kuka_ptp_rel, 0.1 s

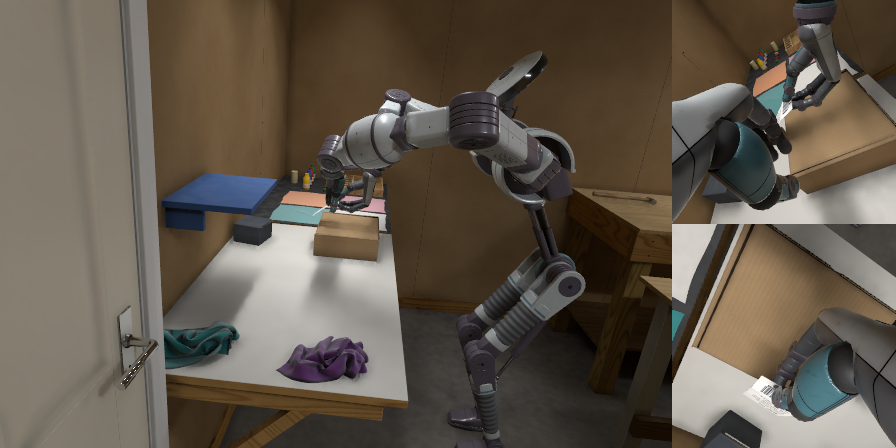R joints 133 29 -113 122 66 -73 -79, 681 -29 1019, 90 -5 -43, -43 3 -90, 0, tips 22 48 153, 30 65 154, 6 63 154. L joints -31 130 46 102 -26 42 109, 695 168 1064, 2 -16 -99, -13 98 -17, 30, tips 21 -33 153, 30 -83 154, 6 -84 154. Torso joints 451. Base. Camera 603 1715 1509, 5 -95 -32, -99 -7 7

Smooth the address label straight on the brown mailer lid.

R: PTP_REL {A1 -0.10, A2 0.25, A3 -0.24, A4 1.63, A5 -0.78, A6 -0.30, A7 1.17}
L: PTP_REL {A1 -0.75, A2 0.52, A3 0.46, A4 -0.34, A5 0.50, A6 0.34, A7 -0.57}
L: GRIP(29.5)
